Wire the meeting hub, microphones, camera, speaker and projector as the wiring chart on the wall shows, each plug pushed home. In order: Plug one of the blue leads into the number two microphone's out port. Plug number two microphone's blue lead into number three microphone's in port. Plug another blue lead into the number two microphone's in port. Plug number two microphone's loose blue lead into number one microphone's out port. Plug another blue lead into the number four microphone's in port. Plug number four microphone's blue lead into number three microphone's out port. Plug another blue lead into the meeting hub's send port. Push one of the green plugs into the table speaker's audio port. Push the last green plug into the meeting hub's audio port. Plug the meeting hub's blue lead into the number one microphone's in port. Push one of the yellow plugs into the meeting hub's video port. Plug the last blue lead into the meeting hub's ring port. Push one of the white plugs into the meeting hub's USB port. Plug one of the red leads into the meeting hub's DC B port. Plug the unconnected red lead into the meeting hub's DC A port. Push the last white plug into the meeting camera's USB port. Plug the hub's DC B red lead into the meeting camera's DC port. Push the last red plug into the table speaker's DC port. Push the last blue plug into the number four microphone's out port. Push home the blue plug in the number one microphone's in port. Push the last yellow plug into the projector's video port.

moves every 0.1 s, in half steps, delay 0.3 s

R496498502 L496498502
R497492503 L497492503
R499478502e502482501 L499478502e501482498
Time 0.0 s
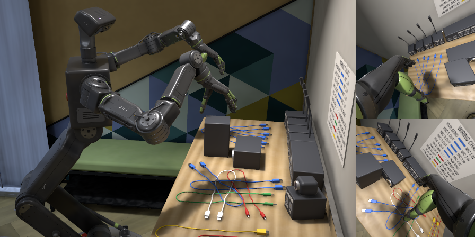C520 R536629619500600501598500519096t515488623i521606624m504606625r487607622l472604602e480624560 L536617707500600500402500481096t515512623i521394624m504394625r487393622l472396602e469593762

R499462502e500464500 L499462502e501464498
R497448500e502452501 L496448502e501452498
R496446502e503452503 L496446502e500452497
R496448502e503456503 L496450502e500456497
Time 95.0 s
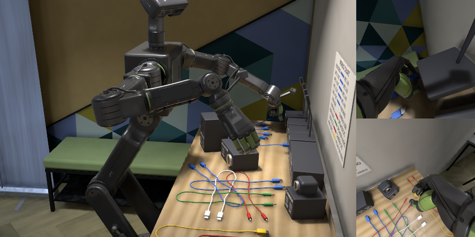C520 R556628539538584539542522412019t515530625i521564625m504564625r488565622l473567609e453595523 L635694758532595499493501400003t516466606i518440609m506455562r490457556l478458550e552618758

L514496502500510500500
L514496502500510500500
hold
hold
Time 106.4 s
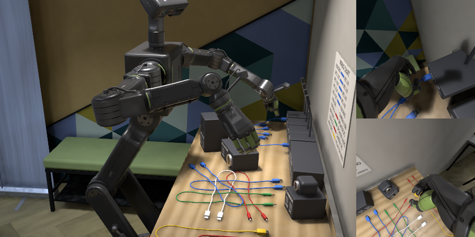C520 R556628539538584539542522412019t515530625i521564625m504564625r488565622l473567609e453595523 L630687760532594495479502402005t517467607i518438608m506457574r490460566l479461560e545612767

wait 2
Lt500501501i500499502m500500501
Lt501507508i499490511m499499512
Lt500524517i500476517m499490532
Lt499535516i503464513m498461546
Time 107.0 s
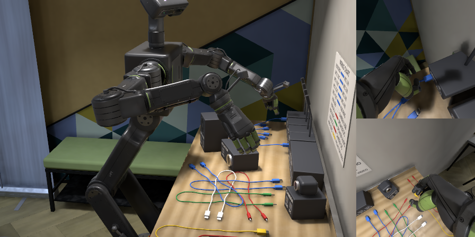C520 R556628539538584539542522412019t515530625i521564625m504564625r488565622l473567609e453595523 L630685760532595495479502402005t517467607i518438608m506457574r490460566l479461560e544612768

Lt500536507i504471505m501440537
Lt498523500i504484500m501453518
Lt498511498i504492499m502471503
hold
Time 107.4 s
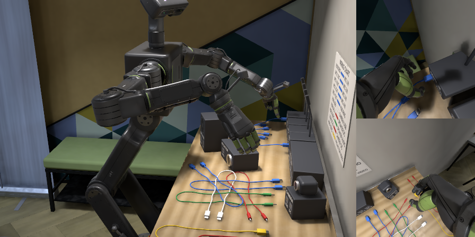C520 R556628539538584539542522412019t515530625i521564625m504564625r488565622l473567609e453595523 L630685760532595495479502402060t517496625i519406626m505435616r490460566l479461560e544612768

Lt499501500
hold
hold
hold
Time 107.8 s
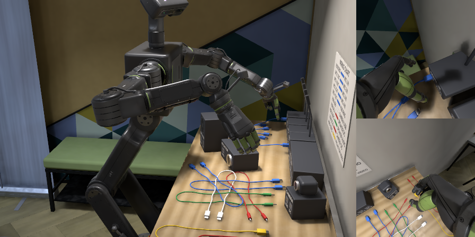C520 R556628539538584539542522412019t515530625i521564625m504564625r488565622l473567609e453595523 L630685760532595495479502402096t515512623i523395624m507395626r490460566l479461560e544612768

L489490488500506500500t500495502i500506501m500506500
L480484475502510501500t500489502i500513501m500512500
L469480457503514505500t500489501m500512500
L457482439505518507500t500488500m500512500
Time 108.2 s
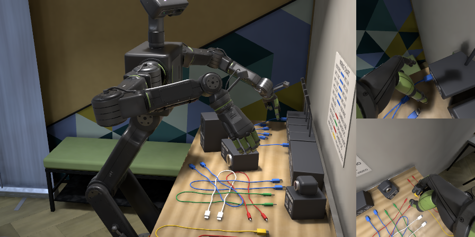C520 R556628539538584539542522412019t515530625i521564625m504564625r488565622l473567609e453595523 L629685760532595495479502402096t515512623i524395625m507394625r490460566l479461560e544612768

L445488426506516508500t500491500i500507499m500512500
L439494421506514511500t500490500i500510500m500512500
L438498419506512511500t500489500i500511500m500512500
L438500419505510512500t500490500i500511500m500512500
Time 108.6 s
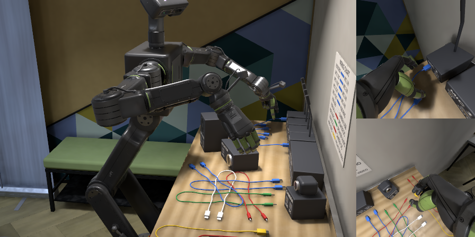C520 R556628539538584539542522412019t515530625i521564625m504564625r488565622l473567609e453595523 L622682749528596494468504405074t515498625i524408626m507409625r490460566l479461560e542610770

L438500419505510512500t500491500i500511500m500512500
L438498419505512512500t500491500i500511500m500506500
L444498430504512511500t500490500i500506500m500505500e524506478
L450502441501514511500t500496499i500504499m500504499
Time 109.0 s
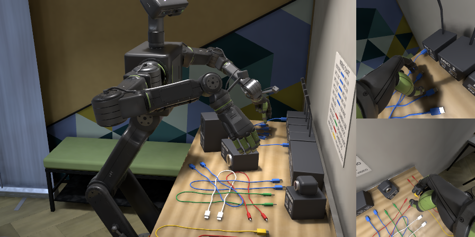C520 R556628539538584539542522412019t515530625i521564625m504564625r488565622l473567609e453595523 L608682732520598497460505409047t515486625i523422626m507425626r490460566l479461560e544611768

L469514463501510508500t502477493i499513496m499514495r500500498l500500498
L485522484t500493498i500505499m500504499r500500499l500501500
L494516498t502478494i499510498m500509497r500500498l500500498
L497506500t499510503i501493502m500493503r500500501l500500501
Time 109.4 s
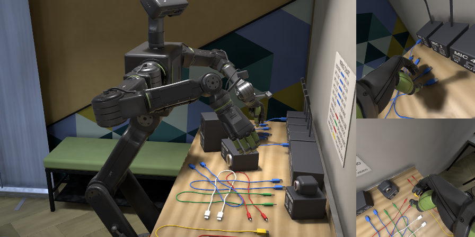C520 R556628539538584539542522412019t515530625i521564625m504564625r488565622l473567609e453596523 L597682718512599497451504413029t515476624i523432625m506432625r490460566l479461560e548613764

Lm500493502
hold
hold
hold
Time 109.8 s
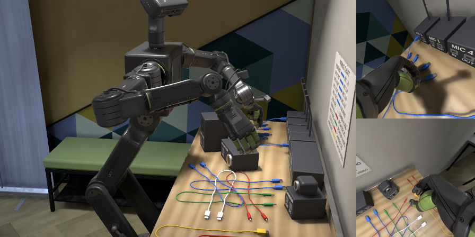C520 R556628539538584539542522412019t515530625i521564625m504564625r488565622l473567609e453596523 L596685717511599498451503413013t516465622i523437624m506437624r490460565l479461559e549615762

L511510499500502500500
L525522495500504500500
L529534494500504500500m500501500
L528538492500504500500
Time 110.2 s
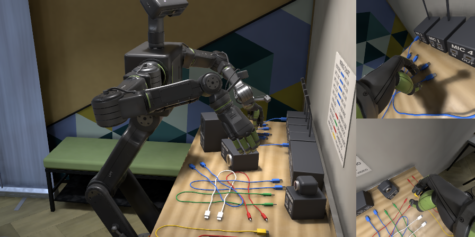C520 R556628539538584539542522412019t515530625i521564625m504564625r488565622l473567609e453596523 L596685716511599498450503413028t515475624i524432625m506432625r490460566l479461559e549615762

L515534495
L504528498
L499522502
L497518503
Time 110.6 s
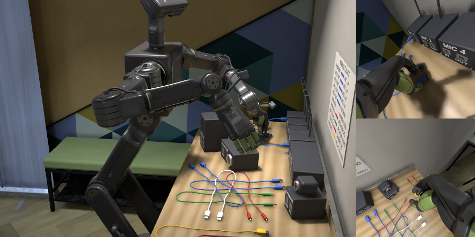C520 R556628539538584539542522412019t515530625i521564625m504564625r488565622l473567609e453596523 L602693715510599498448503415028t515475624i524432625m506432625r490460566l479461559e552618758

L499510502
Lm500499500
hold
hold
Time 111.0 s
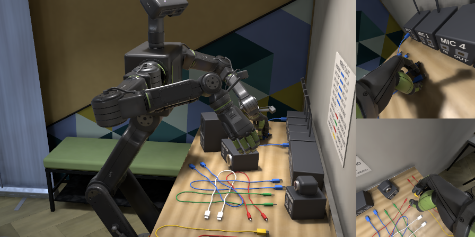C520 R556628539538584539542522412019t515530625i521564625m504564625r488565622l473567609e453596523 L602697715511599498448504415027t515475624i524432625m506433625r490460566l479461559e552620757

Lt500500501m500498501
hold
hold
hold
Lt500494500i500505500m500505500
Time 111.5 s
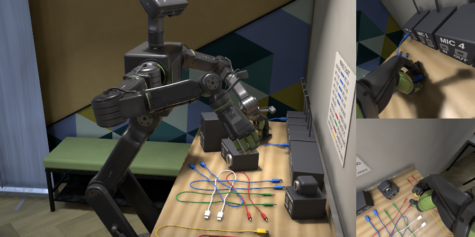C520 R556628539538584539542522412019t515530625i521564625m504564625r488565622l473567609e453596523 L602698714511599498448503415028t515474624i524432625m506432625r490460566l479461559e552621756

hold
Lt500493500i500505500m500506500
Lt500493499i500505500m500506499
Lt501493499i500505500m500506500
Lt501493499i500505500m500505500
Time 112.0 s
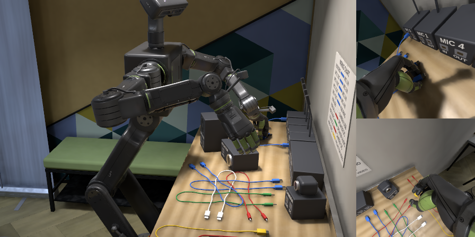C520 R556628539538584539542522412019t515530625i521564625m504564625r488565622l473567609e453596523 L602697714510599497448503415021t515472625i524436625m506436626r490460566l479461559e552620757

Lt500498500m500499500
Lt502478492i498509496m499509495r500500499l500500499
Lt505459478i496519491m499518489r500500497l500500497
L497502503t509448464i495526486m498526484l501500497
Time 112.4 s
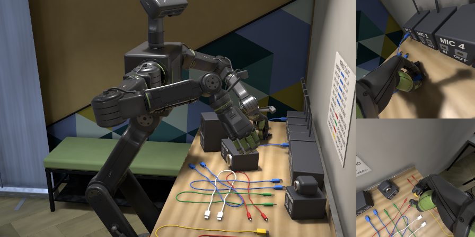C520 R556628539538584539542522412019t515530625i521564625m504564625r488565622l473567609e453596523 L602697714511599497448503415013t515469625i524440626m506441626r490460566l479461559e552620757

Lt509450466r500500497
L497500503i495527486m495526484r500500497l501499498
Ll501499498
L496500502r500500497l500500498
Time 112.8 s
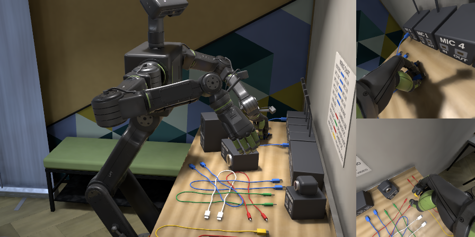C520 R556628539538584539542522412019t515530625i521564625m504564625r488565622l473567609e453596523 L602698714510599497448503415009t515465624i523441625m508441625r490460563l479461557e552621756

Lr500500497l500500498
hold
Lm497527484r500499498l500499498
hold
hold
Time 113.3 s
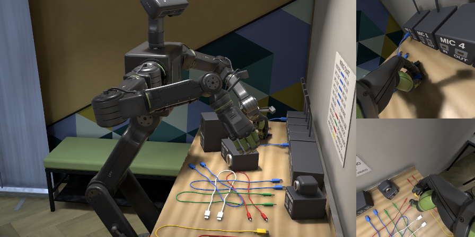C520 R556628539538584539542522412019t515530625i521564625m504564625r488565622l473567609e453596523 L602698714511599498448504415009t515465624i523441625m507441625r490460560l479460554e552621756

Lr499499499l500499499
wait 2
L497484500t508451467r500499499
L498468496499498502500
L502450483497490500500
L503442469496482502500
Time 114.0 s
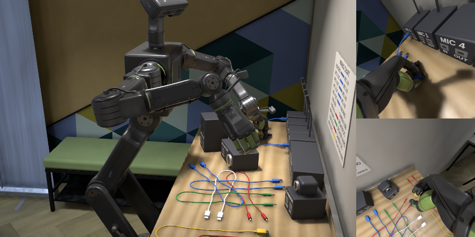C520 R556628539538584539542522412019t515530625i521564625m504564625r488565622l473567609e453596523 L602698715510599498448503415009t515465624i523441625m507441625r490458557l478458551e552621756

L507446440498474506500
L507460419502468510500e562488413
L506472407505470507500e569472396
L505480409506476500500e560466394
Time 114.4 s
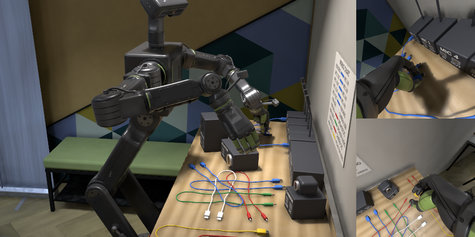C520 R556628539538584539542522412019t515530625i521564625m504564625r488565622l473567609e453596523 L602687709509599496456501410009t515465624i523441625m507441625r490458556l478458551e554618755

L504506435504482495500e538480416
L507526461499486492500e520494443
L509534484498492493500
L507528495
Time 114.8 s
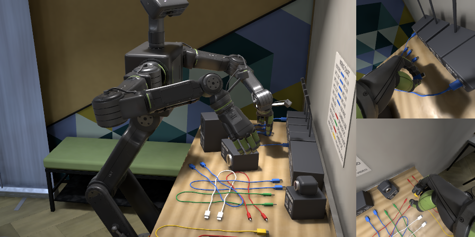C520 R556628539538584539542522412019t515530625i521564625m504564625r488565622l473567609e453596523 L604683690507600501475503403009t515465624i523441625m507441625r490458556l478458551e567614735

L502514501
L499504502
hold
L499498502
